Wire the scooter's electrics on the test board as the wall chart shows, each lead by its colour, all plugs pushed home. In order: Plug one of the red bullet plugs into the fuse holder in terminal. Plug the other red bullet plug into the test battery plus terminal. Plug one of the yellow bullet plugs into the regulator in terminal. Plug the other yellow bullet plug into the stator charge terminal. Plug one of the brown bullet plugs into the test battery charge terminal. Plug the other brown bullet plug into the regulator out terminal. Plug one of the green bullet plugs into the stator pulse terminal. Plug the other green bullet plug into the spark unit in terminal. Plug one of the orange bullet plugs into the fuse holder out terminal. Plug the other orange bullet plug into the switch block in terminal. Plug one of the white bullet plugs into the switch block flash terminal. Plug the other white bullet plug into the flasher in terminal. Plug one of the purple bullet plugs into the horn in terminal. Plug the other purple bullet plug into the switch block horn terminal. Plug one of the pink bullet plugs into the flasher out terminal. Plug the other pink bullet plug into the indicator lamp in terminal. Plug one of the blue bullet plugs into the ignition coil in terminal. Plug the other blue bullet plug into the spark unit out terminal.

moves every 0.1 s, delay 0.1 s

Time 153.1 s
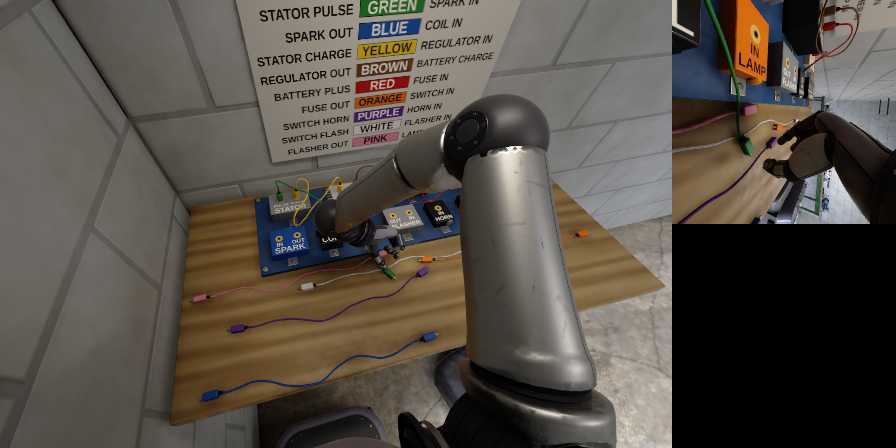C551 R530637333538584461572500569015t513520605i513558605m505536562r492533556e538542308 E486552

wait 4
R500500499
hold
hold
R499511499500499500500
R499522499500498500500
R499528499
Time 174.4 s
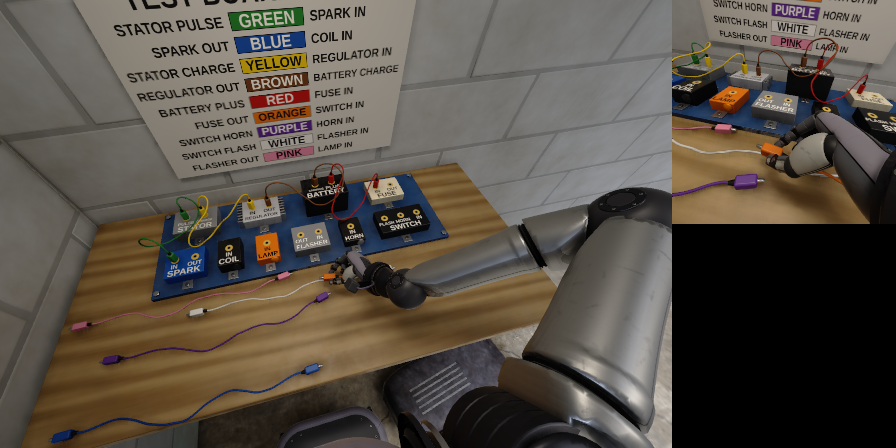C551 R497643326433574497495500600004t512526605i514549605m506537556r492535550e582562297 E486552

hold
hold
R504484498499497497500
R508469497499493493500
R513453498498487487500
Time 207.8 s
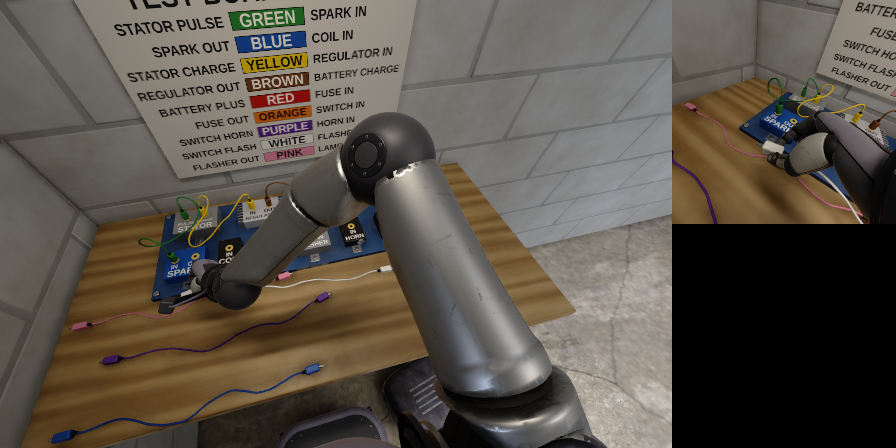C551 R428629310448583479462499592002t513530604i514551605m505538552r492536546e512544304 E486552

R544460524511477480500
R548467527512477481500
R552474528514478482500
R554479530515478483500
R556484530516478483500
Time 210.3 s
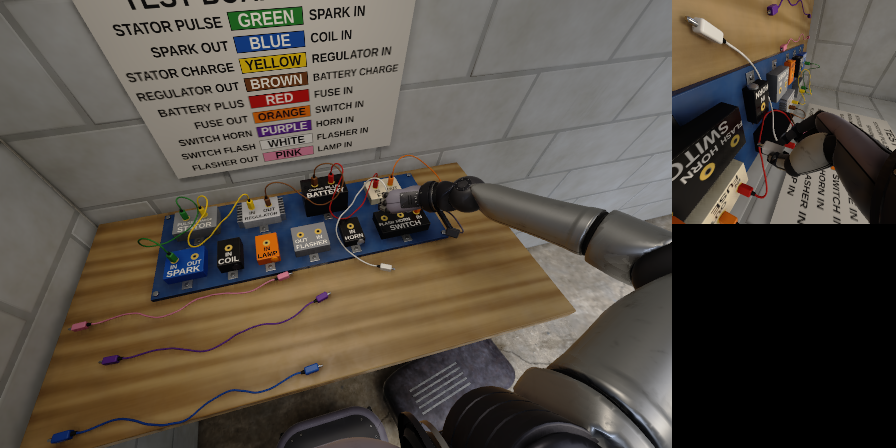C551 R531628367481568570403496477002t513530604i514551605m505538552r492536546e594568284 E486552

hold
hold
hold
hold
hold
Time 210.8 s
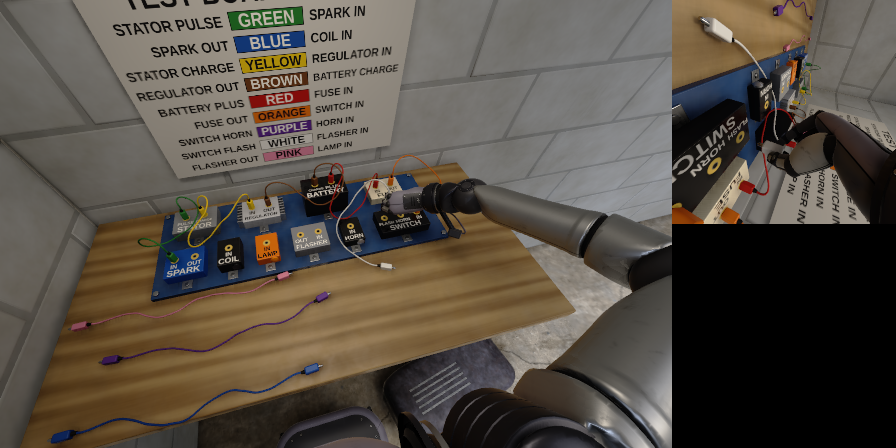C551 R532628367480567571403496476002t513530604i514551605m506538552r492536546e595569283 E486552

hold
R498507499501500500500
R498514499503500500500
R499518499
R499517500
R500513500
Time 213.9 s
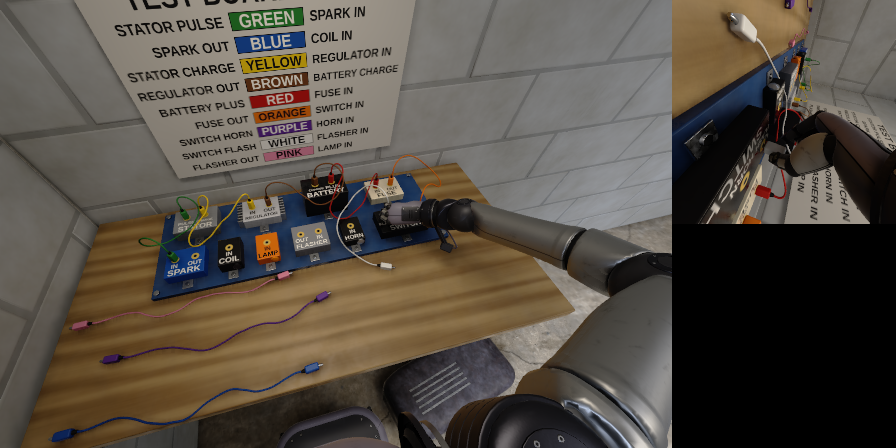C551 R533638369478564574402488482001t511531604i513551605m506538552r492536547e594576285 E486552

R502508502499484499500
R501508502499480498500
R500505501500491498500
R498504500500503496500
R497500499501509492500
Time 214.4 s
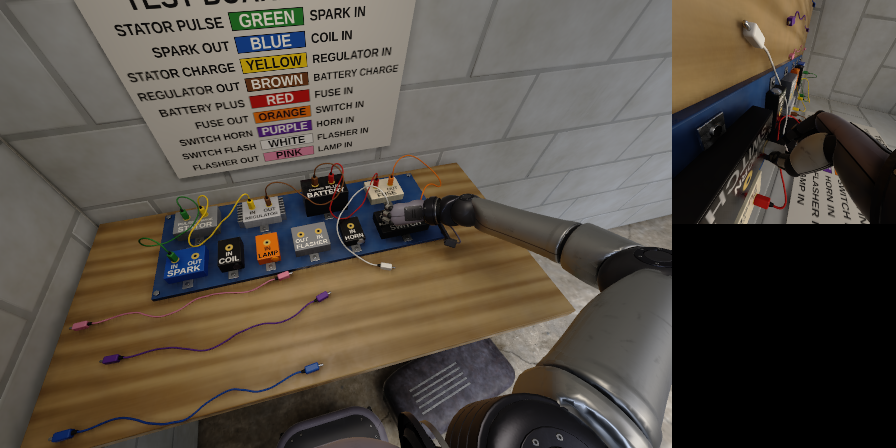C551 R533639368469564570406488468001t512531603i513551605m506538552r492536546e593576287 E486552

R496495498502507489500
R497494499502504490500
R498496499
R499501499500501501500
R501505500499500506500
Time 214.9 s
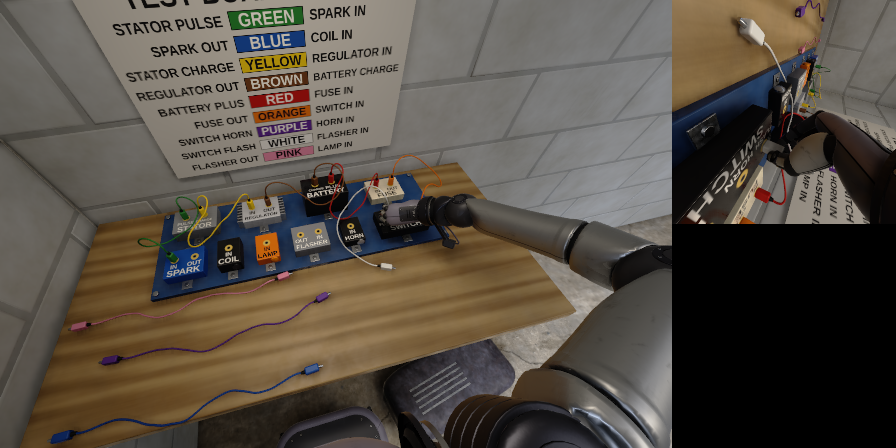C551 R532638367481565573403499475001t514530604i513551605m506537552r492536546e594573285 E486552

R501506500
R501505500499500504500
hold
hold
hold
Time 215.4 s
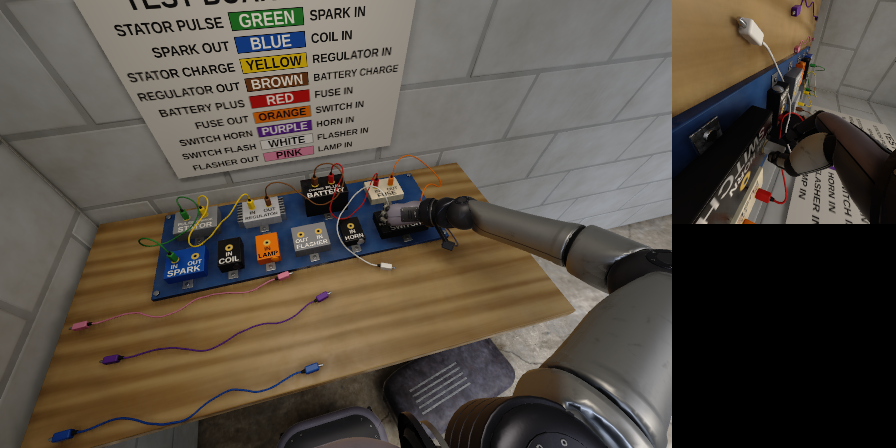C551 R532639368477565573403493475001t513531604i513551605m506537552r492536546e594575286 E486552

hold
Rt503513495i502487495
Rt501500500i500499500
Rt500498500i500501500
Rt501497500i500502500
Rt500496500i500503500
Rt500493500i500505500m500500502r500499502
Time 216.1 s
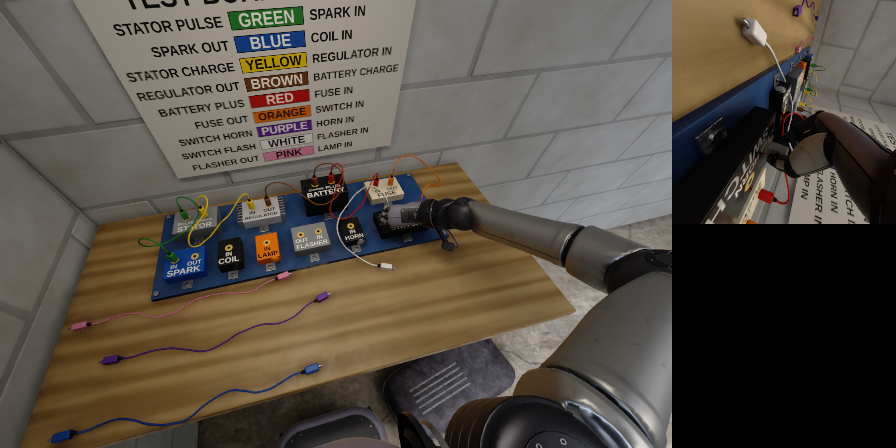C551 R533640368477565572403493476005t513528604i513554605m506537552r492536546e594575285 E486552

Ri500505500m500499506r500498505
Rt500495501i500502500m500499507r500498505
Rm500499506r500499505
Ri500499500m500500504r500500504
R499498499500500499500r500500503
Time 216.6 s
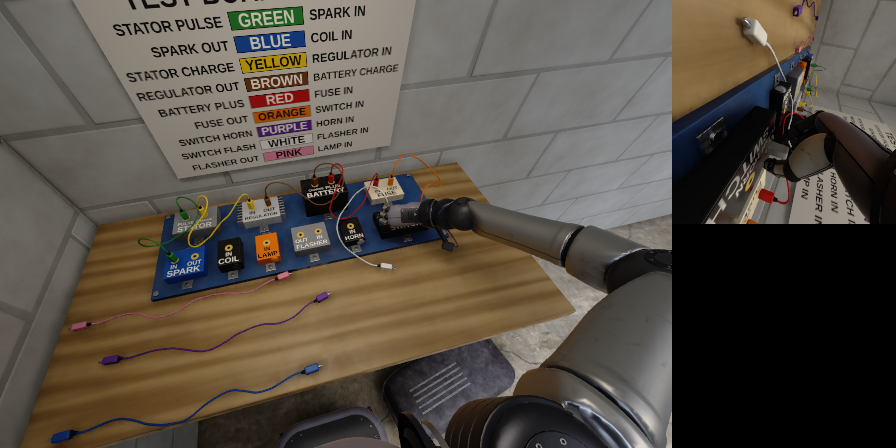C551 R533640368477565572403493476014t512521605i513559605m506536560r492534553e594575285 E486552

R498495499501500497500r500500502
R500489492501500496500m500500501
R504480481
R508469468
R511460456
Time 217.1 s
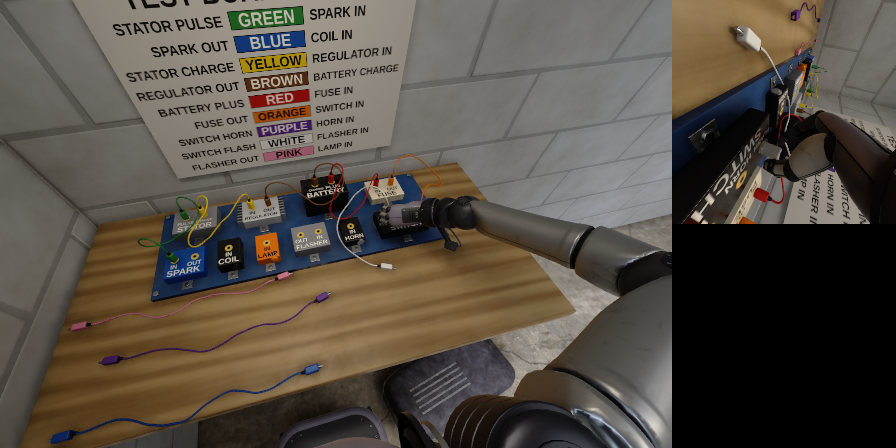C551 R533636365479565573403497476014t512520605i513558605m506536562r492534555e595574283 E486552

R509463458
R505475471
R502488485
hold
hold
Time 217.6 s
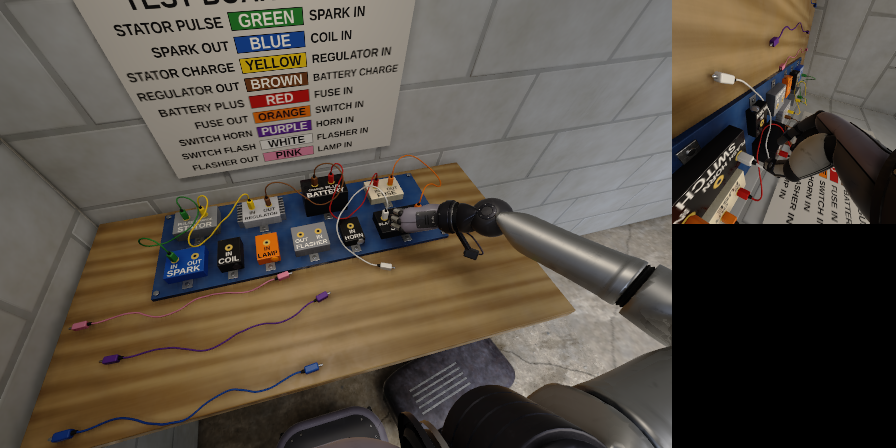C551 R536626353479565573403497476014t512520605i513558605m506536562r492534555e603576267 E486552

hold
hold
B499503500
B494512500
B488524500
B482536500
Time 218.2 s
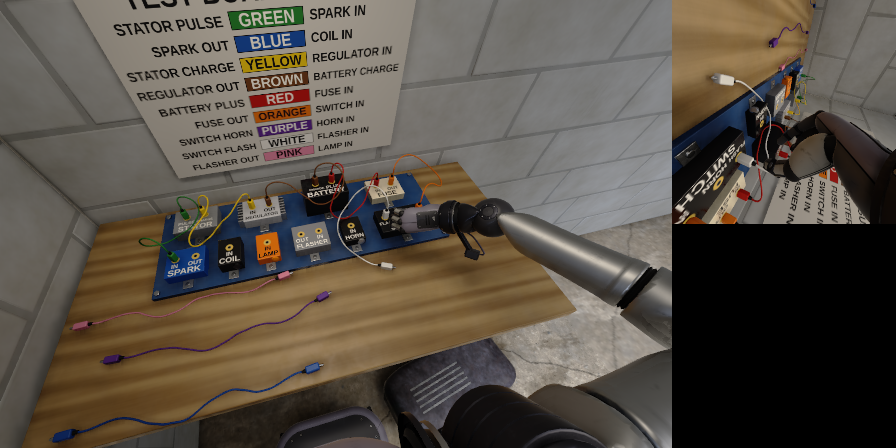C552 R536626353479565573403496476014t512520605i513558605m506536562r492534555e602577266 E486552

B477546500
B473553500
B472556499
B472556499
B473554500
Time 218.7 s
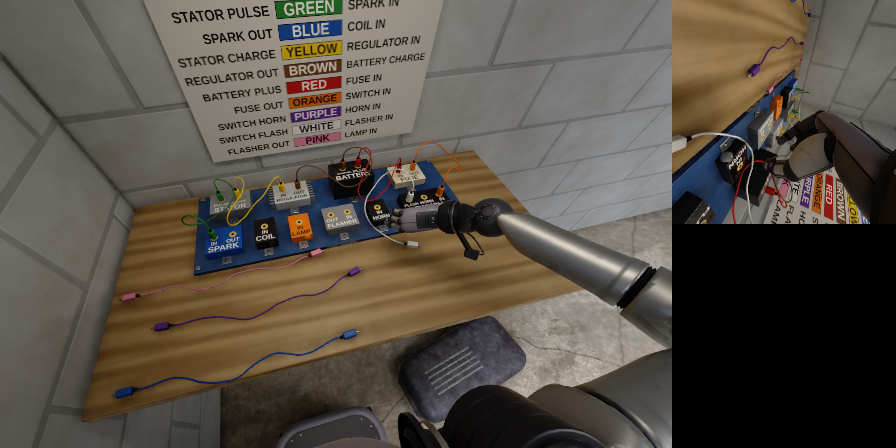C551 R536625353479565573403497475014t512520605i513558605m506536562r492534555e603577267 E486552

B476548500
B480539500
B486528500
B492515500
hold
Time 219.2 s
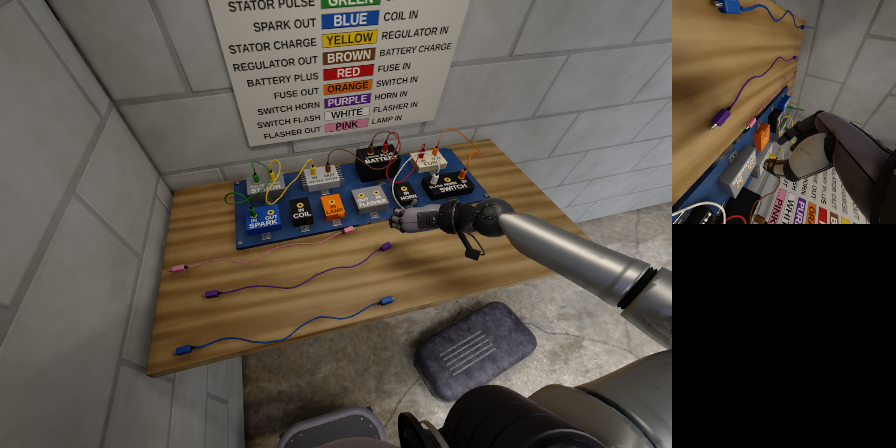C551 R537625353480565573403497476014t512520605i513558605m506536562r492534555e604577267 E486552

hold
hold
hold
hold
hold
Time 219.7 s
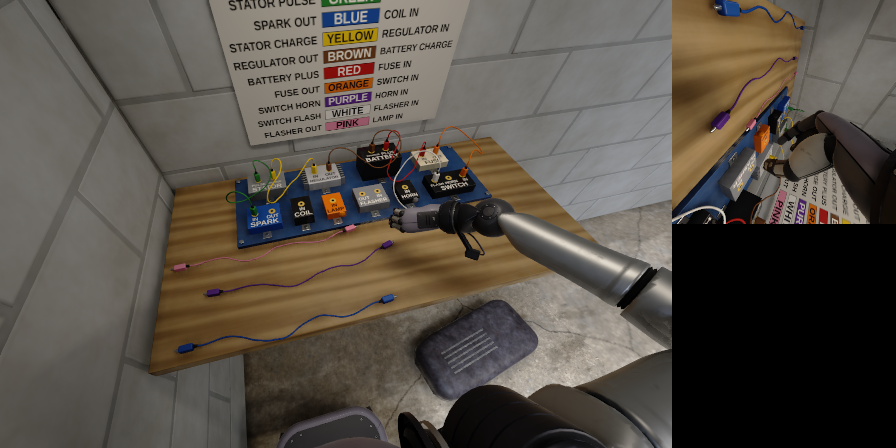C551 R537626353479565573403497476014t512520605i513558605m506536562r492534555e603577266 E486552

hold
hold
R501497501498509506500
R502495502497517513500
R506495504496524518500
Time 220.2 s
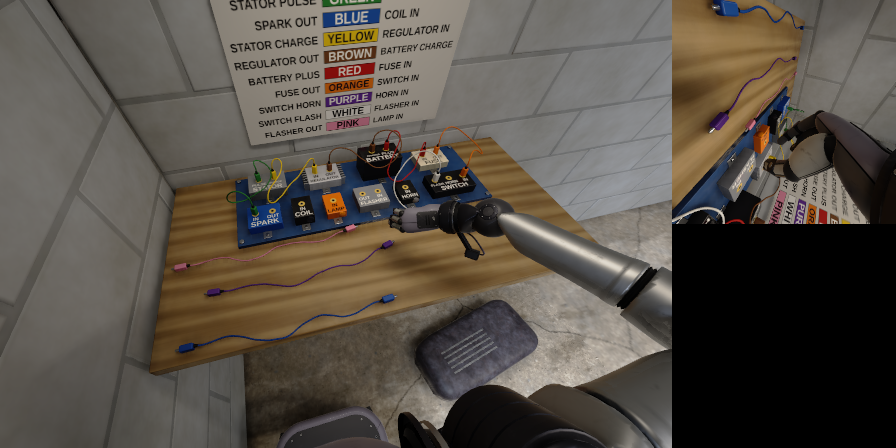C551 R537625353480565573403496477014t512520605i513558605m506536562r492534555e603577266 E486552

R509496505497527520500
R512498507498529520500
R514499508499530520500
R515500509501530519500
R517500510502531517500
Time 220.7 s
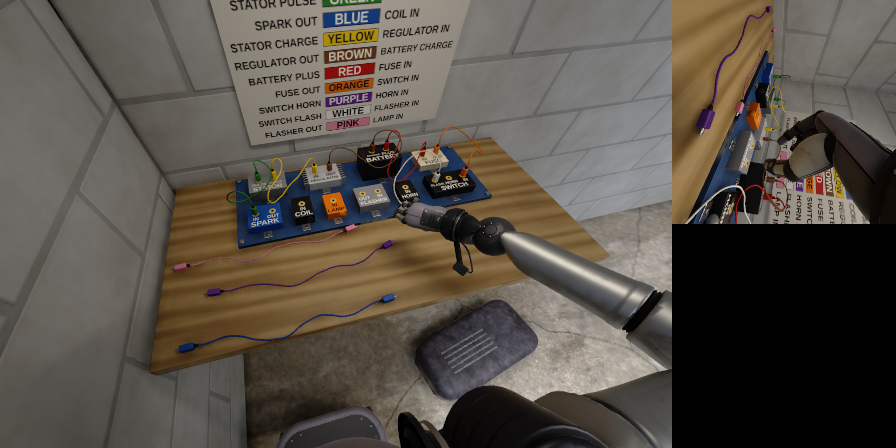C551 R541624356490564576405471512014t512520605i513558605m506536562r492534555e604580260 E486552

R518501512503532514500
R519503513503533512500
R520504514502534509500
R521505515501534505500
R521506515498534502500
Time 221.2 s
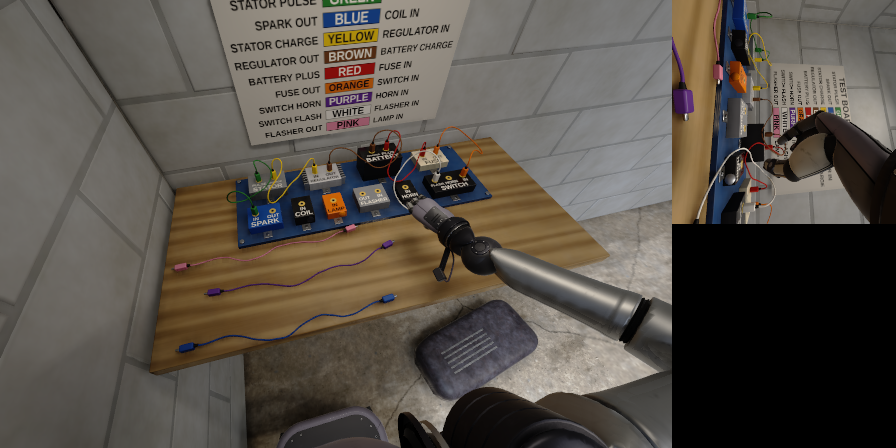C551 R548625361510562578426452547014t512520605i513558605m506536562r492534555e604580261 E486552

R521506515496535499500
R521507516492534497500
R521508516489534496500
R520509516486533495500
R519508516484532495500
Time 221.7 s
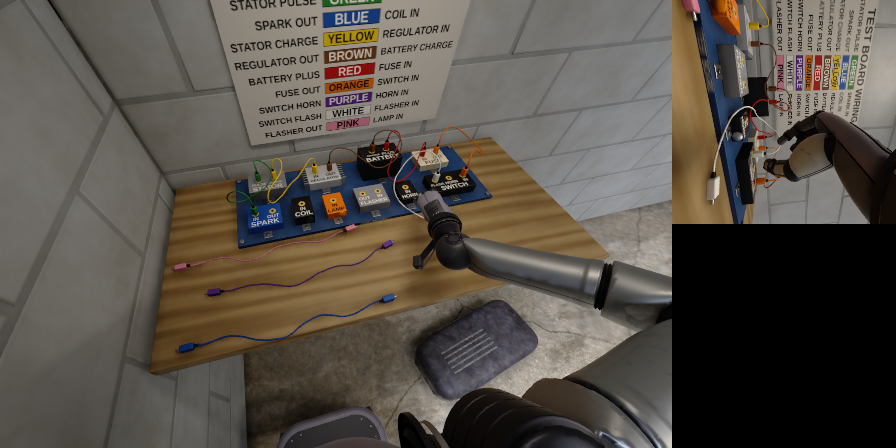C551 R558628366542566562455456577014t512520605i513558605m506536562r492534555e600574275 E486552

R517509515482531496500
R516509515480530497500
R515511514479529499500
R514512514479528500500
R512515512480526502500
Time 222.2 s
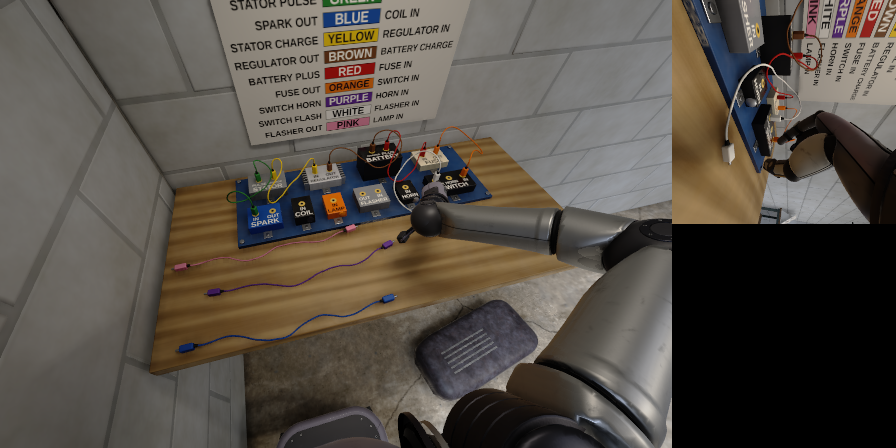C551 R567632371564574523490478597014t512520605i513558605m506536562r492534555e588567292 E486552

R509518510483522503500
R505514506488515503500
hold
R500503500
hold
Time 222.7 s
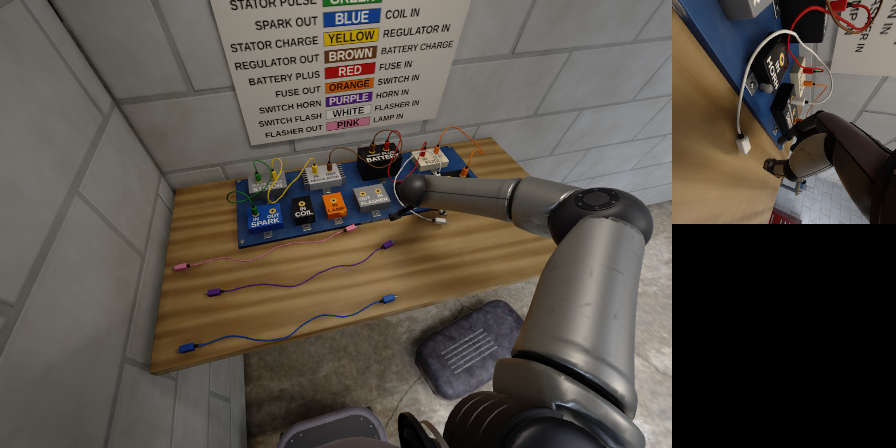C551 R571638374564576489517500599014t512520605i513558605m506536562r492534555e577566301 E486552

hold
hold
R499510499500501500500e498507502
R499521499500502500500e495514505
R499528499e492516507
